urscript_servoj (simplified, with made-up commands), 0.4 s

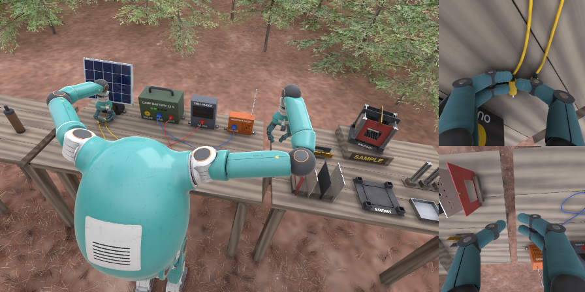R joints 116 121 -76 104 -70 103 102, 358 -513 249, 1 0 -100, 1 100 0, 20, tips 0 -19 145, 12 18 147, -12 18 147. L joints 97 73 -85 63 -83 81 148, 573 462 6, -10 9 -99, -72 68 14, 6, tips 0 14 129, 12 -8 130, -12 -10 131. Torso joints 404. Base. Camera -497 -318 950, 73 5 -68, 14 -99 8
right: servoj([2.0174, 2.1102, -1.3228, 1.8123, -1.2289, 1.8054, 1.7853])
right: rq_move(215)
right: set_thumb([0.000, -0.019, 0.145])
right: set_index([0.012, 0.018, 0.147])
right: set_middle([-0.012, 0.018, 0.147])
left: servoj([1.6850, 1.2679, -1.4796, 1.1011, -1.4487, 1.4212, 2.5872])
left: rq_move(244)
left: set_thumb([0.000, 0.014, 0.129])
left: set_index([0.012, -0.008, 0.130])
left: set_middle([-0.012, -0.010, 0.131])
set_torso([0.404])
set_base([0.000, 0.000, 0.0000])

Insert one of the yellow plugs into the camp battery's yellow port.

right: servoj([2.0160, 2.1083, -1.3250, 1.8101, -1.2296, 1.8033, 1.7840])
right: rq_move(214)
left: servoj([1.7826, 1.3730, -1.4617, 1.3263, -1.3955, 1.4220, 2.5596])
left: rq_move(255)
left: set_thumb([0.000, 0.010, 0.128])
left: set_index([0.012, -0.005, 0.129])
left: set_middle([-0.012, -0.005, 0.129])
